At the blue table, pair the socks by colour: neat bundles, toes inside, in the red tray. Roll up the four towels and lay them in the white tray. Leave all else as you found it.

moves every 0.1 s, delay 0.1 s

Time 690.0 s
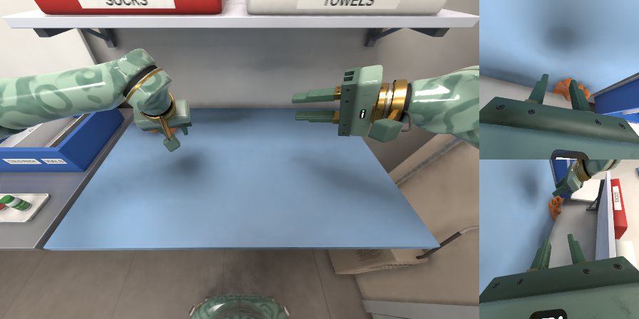C550 R532553326418535546461408502034e632558261 L456584342486588546403497475041e396539290 E500550

L490516528503484502500e516493510
L488515533504485502500e518492510
L489514534505485502500e519493510
L489515533505485502500e522494511
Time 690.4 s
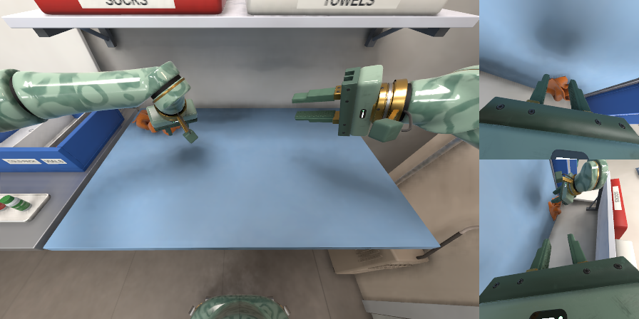C550 R532553326418535546461408502034e632558261 L452591354473586544412496453038e403535295 E500550

L489515534505485502500e525498512
L489514534505485501500e525502511
L489515533506486501497e526506511
L489515533506486502500e529510511
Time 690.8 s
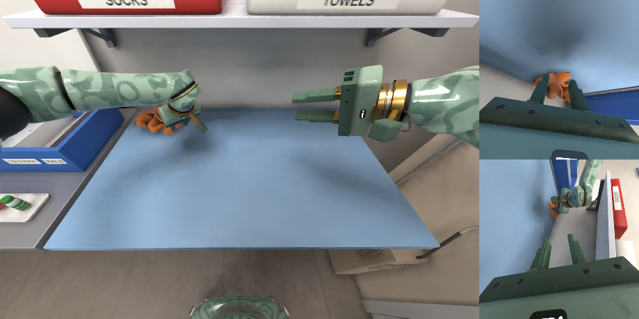C550 R532553326419535546461408502034e632558261 L447598368461582542425498434038e413534300 E500550

L490514531505486502500
L495509519503491501500
L499503507
hold
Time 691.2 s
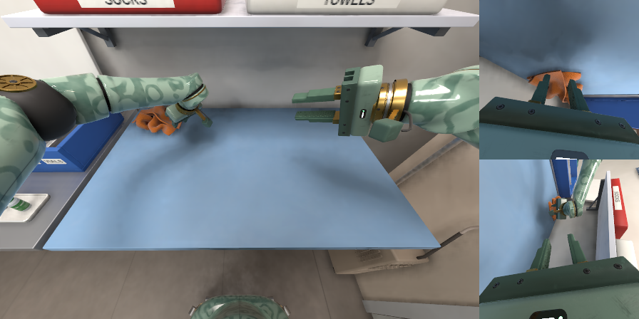C550 R532553326418535546461408502034e632558261 L443602378452579539437500423035e425539303 E500550

hold
hold
hold
L497504503500500499497
L494510506500500499494
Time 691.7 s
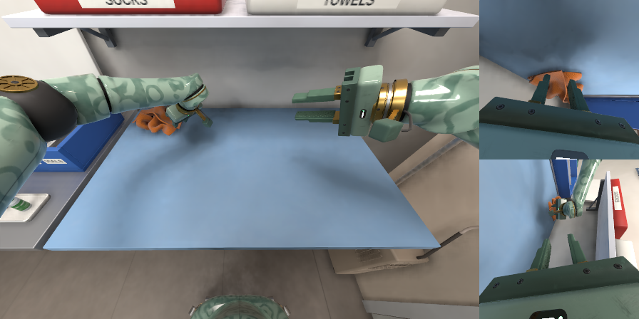C550 R532553326418535546461408502034e632558261 L443602379452579539436500423035e425539303 E500550

L493513508
L493512508
L494509506
L495507504
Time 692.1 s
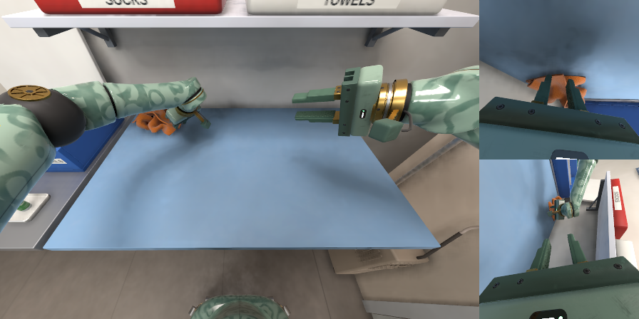C550 R532553326418535546461408502034e632558261 L441607381453579539436500423029e426543304 E500550

L496506503
L496506503
L497504502
hold
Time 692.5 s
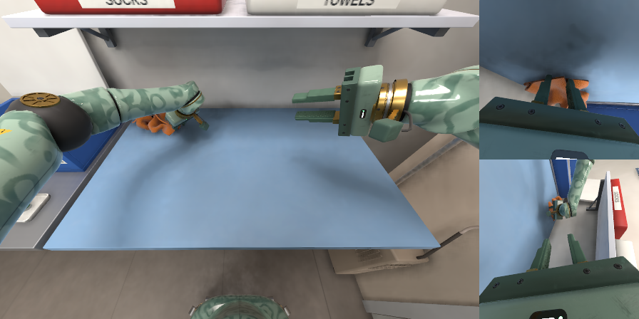C550 R532553326418535546461408502034e632558261 L439610384453579539436500423029e427546304 E500550

L500499499
hold
hold
hold
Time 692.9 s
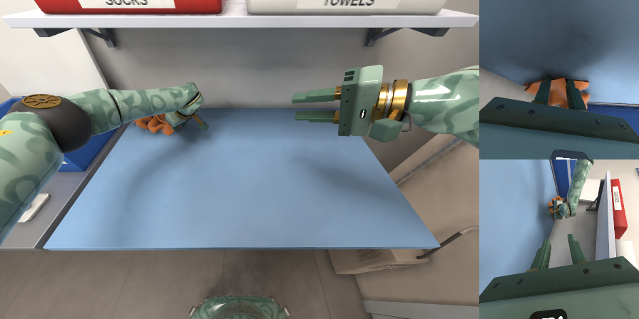C550 R532553326418535546461408502034e632558261 L438611384453579539436500423029e427546304 E500550

hold
L500499500500500500490
hold
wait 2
L500500499500500500490
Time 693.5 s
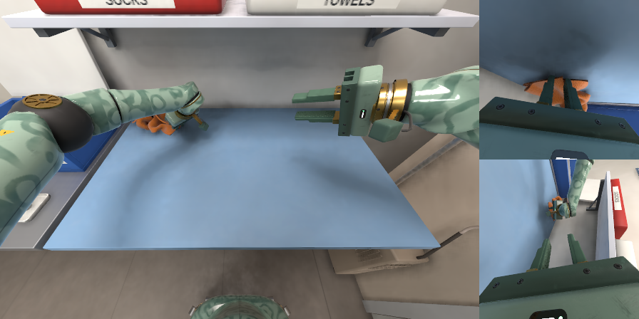C550 R532553326418535546461408502034e632558261 L438611384453579539436500423019e427546304 E500550

L500500499500500500490
L500499499500500500495
hold
hold
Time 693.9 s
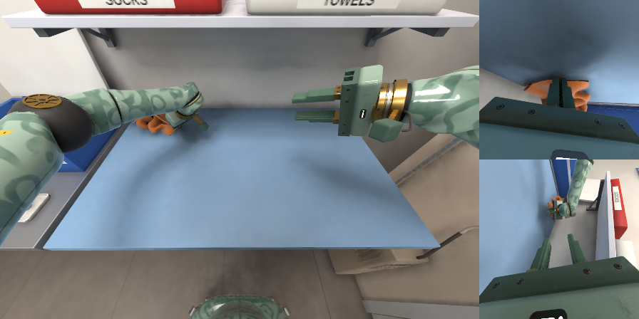C550 R532553326418535546461408502034e632558261 L438611384453579539436500423003e427546304 E500550

hold
hold
L500499500500500500490
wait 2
L500500499
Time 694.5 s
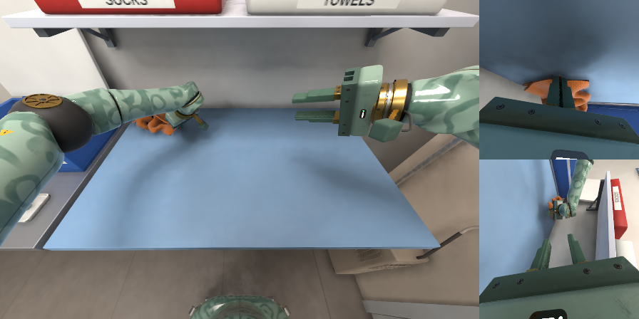C550 R532553326418535546461408502034e632558261 L438611384453579539436500423003e427546304 E500550

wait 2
L505490493
L510481485
L513481475
L515487469499500499500
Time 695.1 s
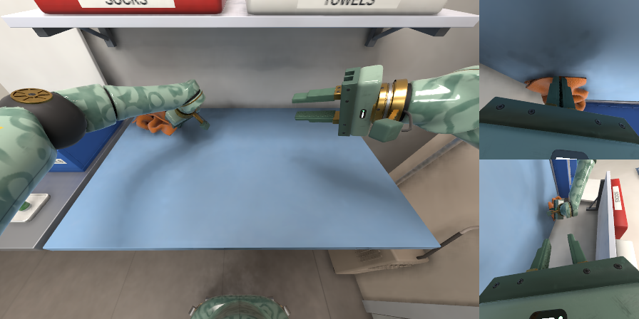C550 R532553326418535546461408502034e632558261 L441607381453579540436501423003e425543303 E500550

L517490466
L517491465498500498500
L517492465
L517491465499500498500
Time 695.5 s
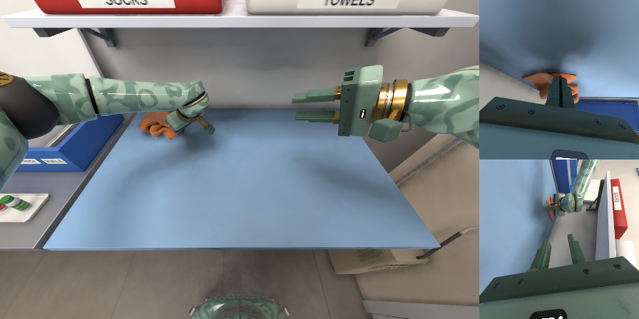C550 R532553326418535546462408502034e632558261 L448602368455580539436501423003e419536302 E500550

L517490467498501496500
L516488469497502494500
L516488471497502494500
L516488471497501494500
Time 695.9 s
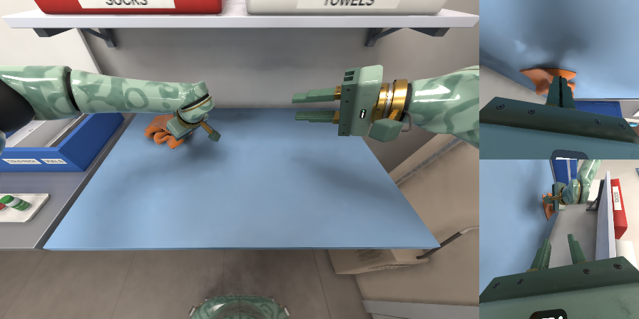C550 R532553326418535546462408502034e632558261 L454599356459583539435503424003e416532300 E500550

L517488471497502494500
L516488470497502493500
L516487471497502493500
L516486471497501493500
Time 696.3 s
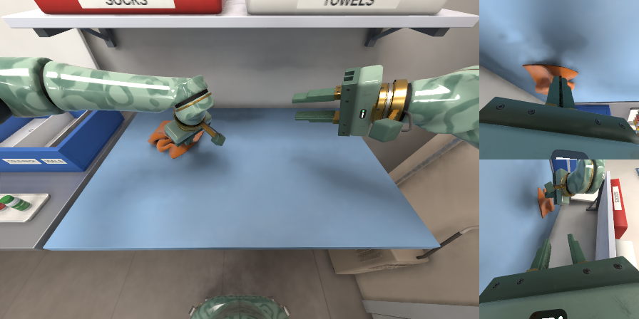C550 R532553326418535546462408502034e632558261 L462593342469588537433507426003e412529298 E500550

L515478476496502492500
L512469480496503490500
L511464482496503490500
L510463482496503490500
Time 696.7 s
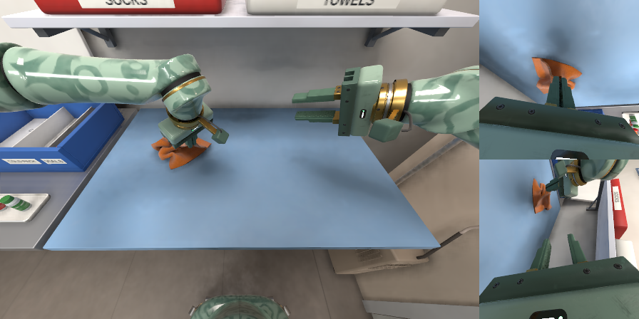C550 R532553326418535546462408502034e632558261 L468584332481592533432512428003e409526296 E500550

L511463483495503489500
L510462484495503489500
L508463488496503491500
L506464492497502493500
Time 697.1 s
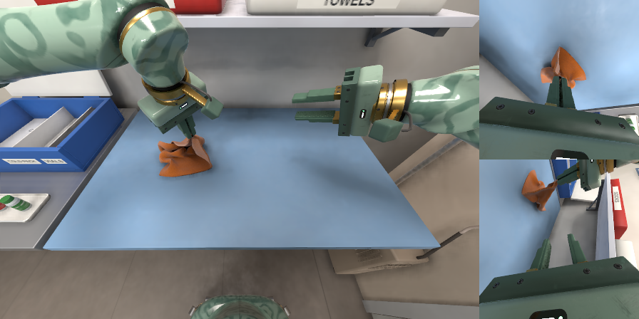C550 R532553326418535546461408502034e632558261 L473568325497596528431518430003e405522293 E500550

L504465495498502493500
L504464496498502493500
L503464495498502493500
L504464495498502494500
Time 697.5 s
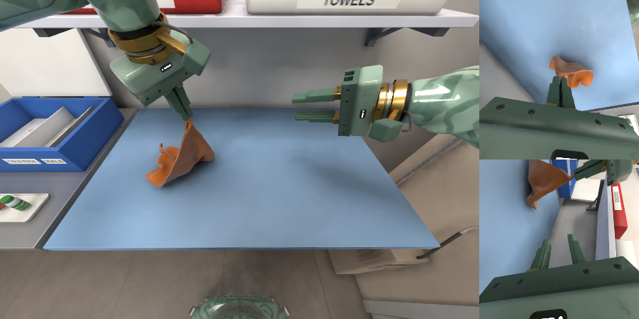C550 R532553326418535546461408502034e632558261 L475553323507597524431523431003e403517290 E500550

L504464495497502494500
L504464496497502493500
L503463497498502494500
L502462498498501495500
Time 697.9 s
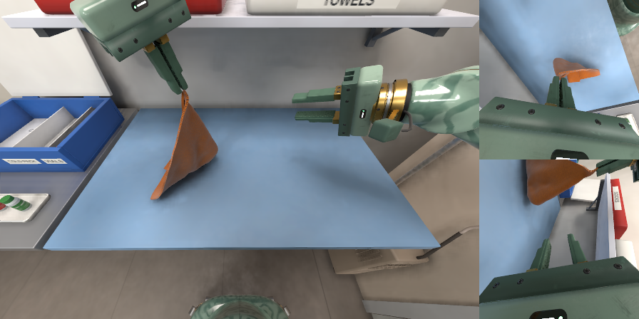C550 R532553326418535546461408502034e632558261 L476538321517596520432527432003e404512288 E500550

L502461498499501495500
L502461498499501494500
L501461499498501494500
L501464499498502495500
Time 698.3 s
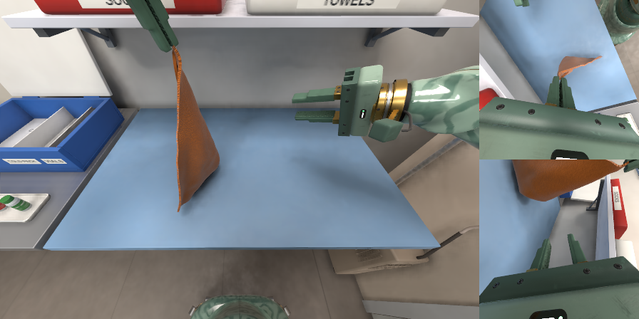C550 R532553326418535546461408502034e632558261 L477522321525595518433530433003e406505286 E500550

L501477499
hold
hold
hold
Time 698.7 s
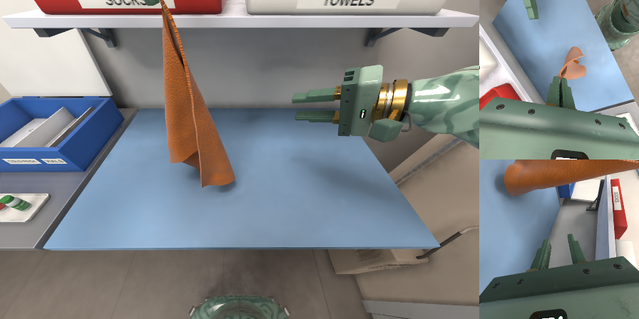C550 R532553326418535546461408502034e632558261 L477512321529594515433532433003e409500284 E500550

hold
L500499499500500499500
hold
hold
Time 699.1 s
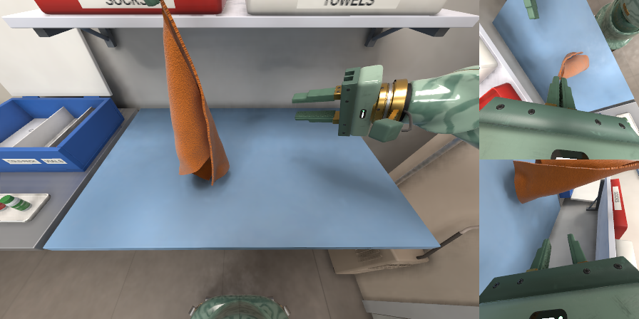C550 R532553326418535546461408502034e632558261 L477512321530594515433532433003e408500284 E500550

hold
hold
hold
hold
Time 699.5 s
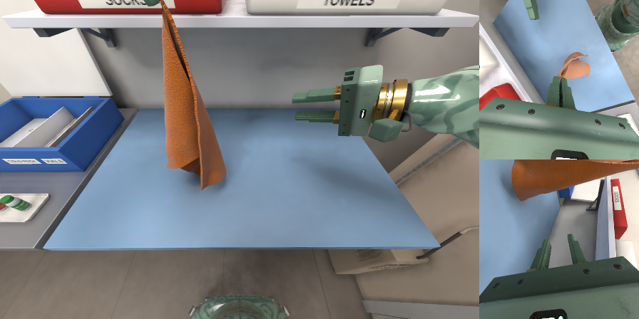C550 R532553326418535546461408502034e632558261 L477512321530594515433532433003e408501284 E500550

hold
hold
hold
hold
